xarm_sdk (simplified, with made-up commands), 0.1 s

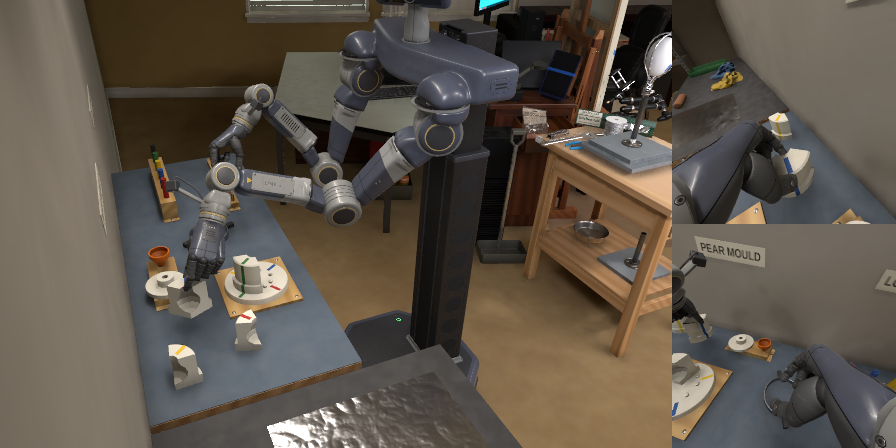R 500 -159 188, 8 48 -87, 100 -5 6, 15, tips 15 26 124, 15 68 125, 6 43 74, -10 40 66, -22 39 59. L 675 191 128, 43 -3 -90, -16 -99 -4, 16, tips 15 -26 124, 15 -69 125, 6 -45 63, -10 -42 57, -22 -41 51. Base. Camera 734 1225 885, -31 -79 -53, -93 37 -1
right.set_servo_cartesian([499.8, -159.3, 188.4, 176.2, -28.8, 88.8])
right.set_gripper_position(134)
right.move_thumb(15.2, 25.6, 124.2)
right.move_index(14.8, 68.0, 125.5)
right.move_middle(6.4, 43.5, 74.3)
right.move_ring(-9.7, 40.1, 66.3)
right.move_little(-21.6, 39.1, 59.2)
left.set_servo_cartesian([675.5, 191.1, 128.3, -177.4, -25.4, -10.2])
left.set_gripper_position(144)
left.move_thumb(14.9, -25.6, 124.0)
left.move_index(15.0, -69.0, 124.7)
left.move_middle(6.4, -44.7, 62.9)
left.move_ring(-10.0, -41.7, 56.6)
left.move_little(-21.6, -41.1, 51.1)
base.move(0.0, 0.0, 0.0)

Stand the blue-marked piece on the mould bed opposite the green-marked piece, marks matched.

right.set_servo_cartesian([499.1, -159.7, 188.5, 176.2, -28.7, 88.8])
right.set_gripper_position(140)
right.move_thumb(14.5, 24.8, 124.2)
right.move_index(14.6, 68.2, 125.5)
right.move_middle(6.4, 43.4, 74.5)
right.move_ring(-10.3, 40.3, 65.7)
right.move_little(-20.7, 39.1, 59.4)
left.set_servo_cartesian([640.1, 172.8, 166.2, -177.1, -25.4, -17.0])
left.set_gripper_position(11)
left.move_thumb(16.0, -39.4, 120.7)
left.move_index(17.0, -55.7, 121.3)
left.move_middle(6.4, -44.2, 63.1)
left.move_ring(-10.0, -42.2, 56.1)
left.move_little(-21.4, -41.6, 51.1)
base.move(-0.1, -0.3, 0.0)
